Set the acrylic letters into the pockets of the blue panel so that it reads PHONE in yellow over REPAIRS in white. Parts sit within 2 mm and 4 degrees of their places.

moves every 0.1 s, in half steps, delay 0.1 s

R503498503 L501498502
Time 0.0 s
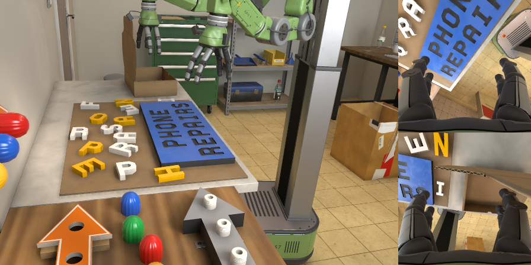C523 R449565619499600500454500589126t518426647i518574647m482574647r482426647e517518654 L510565515492600500568506573126t518574647i518426647m482426647r482574647e564534566

B498504500
B494514500
B489527500
B485538500
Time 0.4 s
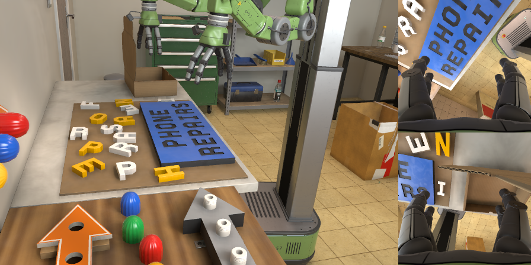C523 R451565615500600499454501589126t518426647i518574647m482574647r482426647e520518649 L511564511492600499568506573126t518574647i518426647m482426647r482574647e566534560

B482546500
B480548500
B481545499
B484538499
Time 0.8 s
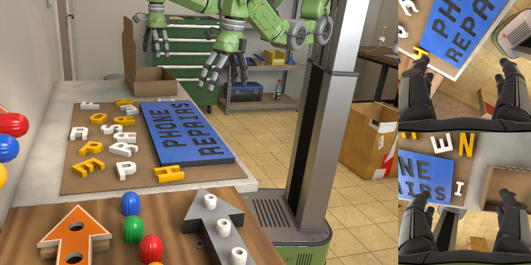C523 R462565593499600500454499589126t518426647i518574647m482574647r482426647e529518630 L522565489492600501568505573126t518574647i518426647m482426647r482574647e576534541

L498494514 B489527500
B495513500
B503505502
B512507506
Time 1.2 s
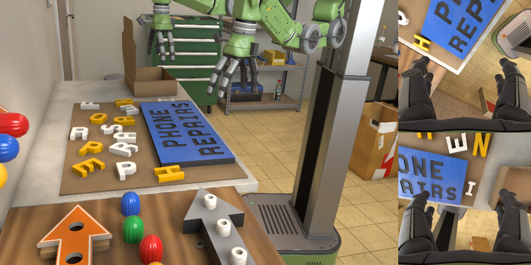C523 R464565587499600500454500589126t518426647i518574647m482574647r482426647e532518622 L525564483492600500568506573126t518574647i518426647m482426647r482574647e579534534

B521516512
B530525518
B538532523
B544538527
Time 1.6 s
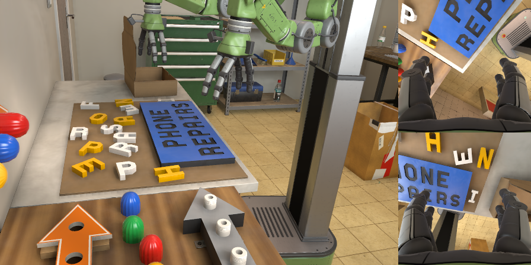C523 R454564570499600499450500586126t518426647i518574647m482574647r482426647e520518608 L520564470492600499564506576126t518574647i518426647m482426647r482574647e571534522

B548541529
B550542529
B549540529
B547539528
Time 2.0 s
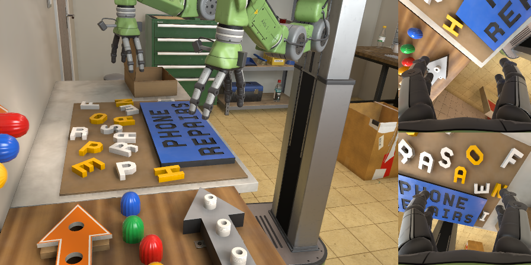C523 R438565536500600500442500582126t518426647i518574647m482574647r482426647e501518580 L512565441492600499557505582126t518574647i518426647m482426647r482574647e559534499

B542535526
B536530522
B528524517
B520516511
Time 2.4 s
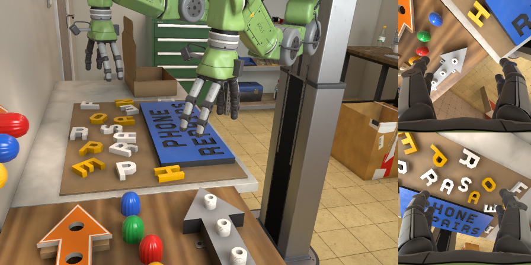C523 R427565507499600500437500577126t518426647i518574647m482574647r482426647e488518558 L508566418492600499551505586126t518574647i518426647m482426647r482574647e552534481

B510508506
hold
hold
hold
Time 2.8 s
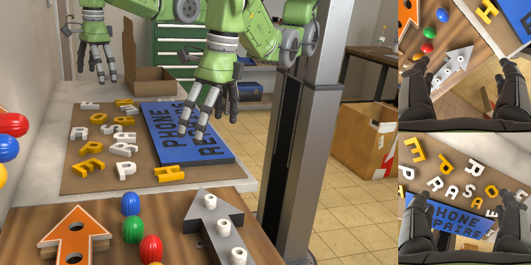C523 R427565506499600499436500577126t518426647i518574647m482574647r482426647e486518555 L508565418492600498551506586126t518574647i518426647m482426647r482574647e551534479

hold
hold
hold
hold
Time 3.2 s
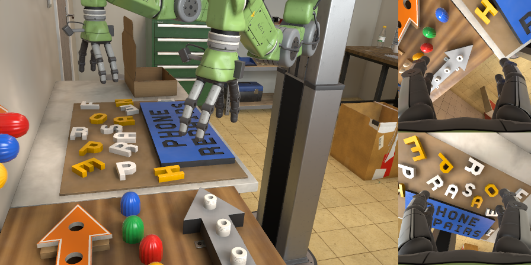C523 R427565505499600500436500577126t518426647i518574647m482574647r482426647e486518555 L508565417492600499551505586126t518574647i518426647m482426647r482574647e550534478

hold
hold
hold
R501506502e497504497 L501506502e497508497
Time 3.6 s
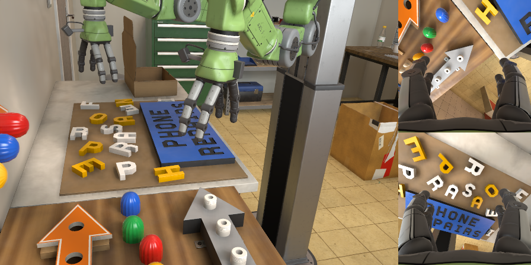C523 R427565506499600499436500577126t518426647i518574647m482574647r482426647e486518555 L508565417492600498551506586126t518574647i518426647m482426647r482574647e550534478

R502520501e497520497 L500520500e497522497
R502538501e499536498 L500536500e499538498
R501546502e498544499 L501546502e499546498
R501548504e498548499 L501548502e498550499
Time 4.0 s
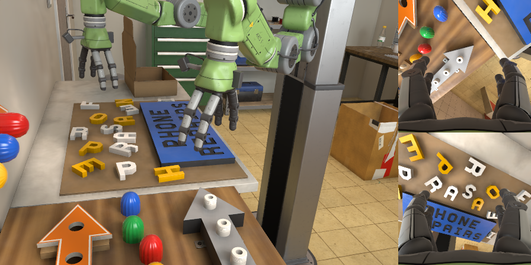C523 R427572506499600500436500577126t518426647i518574647m482574647r482426647e486525555 L508572417492600498551505586126t518574647i518426647m482426647r482574647e550541478

R503542505e498544499 L501542504e499546498
R503532503e497536497 L501530504e499534498
L503514503
hold
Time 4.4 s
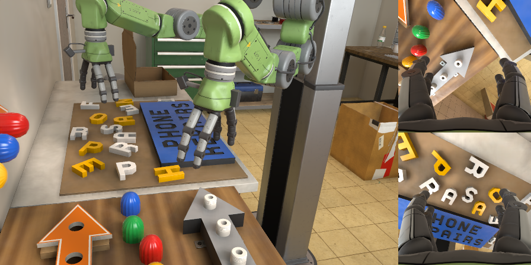C523 R427579506499600500436500577126t518426647i518574647m482574647r482426647e486532555 L508579417492600498551505586126t518574647i518426647m482426647r482574647e550548478

hold
hold
hold
R497502524496504505500t500502500i500498500m500498500r500502500 L488500513495504503500t500498500i500502500m500502500r500498500
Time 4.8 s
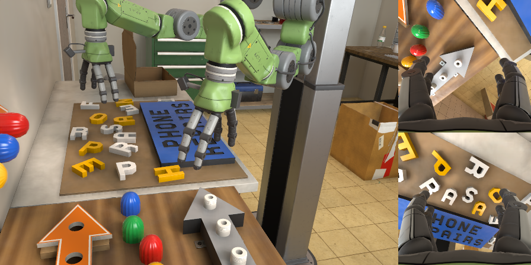C523 R427579506499600500436500577126t518426647i518574647m482574647r482426647e486532555 L508579417492600498551505586126t518574647i518426647m482426647r482574647e550548478

R492502550495510511500t500508500i500492500m500492500r500508500 L472502525490510507500t500492500i500508500m500508500r500492500
R488506582491518518500t500512500i500488500m500488500r500512500 L454504545485518510500t500488500i500512500m500512500r500488500
R485506606485524523500t500511500i500489500m500489500r500511500e520542539 L438504558482524512500t500489500i500511500m500511500r500489500e497544534
R485510620485528523500t500508500i500489500m500489500r500511500 L428502563485526510500t500492500i500511500m500511500r500489500e491532531
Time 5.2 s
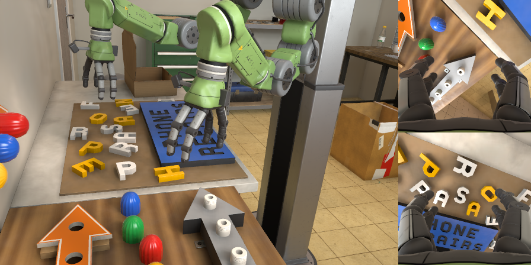C523 R424580521487599494446498584108t518438647i518562647m482562647r482438647e492543567 L498580425485598490560517578108t518562647i518438647m482438647r482562647e550556484

R488510619486528521500t500506500i500489500m500489500r500511500e526542547 L427500563490528507500t500494500i500511500m500511500r500489500e486520521
R489514613489528518500t500505500i500489500m500489500r500511500e521520537 L425508560496528505500t500495500i500511500m500511500r500489500e478516511
R488512611489528516500t500505500i500491500m500491500r500509500e521506535 L424520556505528505500t500495500i500511500m500511500r500489500e472512503
R492516610488528513500t500507500i500496500m500496500r500504500 L427544554512530501500t500493500i500511500m500511500r500489500
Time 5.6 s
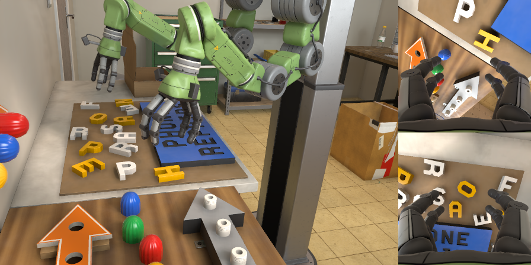C523 R420582545473596489465501594088t518446647i518549647m482549647r482451647e502552582 L482583437479597490574522564087t518555647i518451647m482451647r482549647e546560487

R495512607490528512500t500508500i500497500m500497500r500503500 L427558554519530499500t500492500i500511500m500511500r500489500
R496512605494528507500t500505500i500488499m500488499r500512499 L427560554526530497500t500491500i500504500m500504500r500496500
R493512600497528503500t500498500i500499500m500499500r500501500 L425556552532530496500t500491500i500505500m500505500r500495500
R492512589498526501500t500501500i500502500m500502500r500498500 L431550545536528498500t500491500i500504500m500504500r500496500
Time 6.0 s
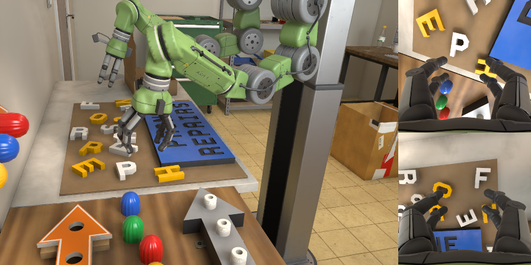C523 R418585570464593490487505599076t518451647i518543647m482543647r482457647e508558592 L464596451483597516588508547066t518542647i518461647m482461647r482539647e536561483

R494510575498522499500 L442542538535526499500t500502500
R496508551500514500500 L462532525527518499500t500493498i500516497m500516497r500484497
R500506529502508501500 L480522513516510500500t500497500i500501500m500501500r500499500
R503504513 L494512507t500496500
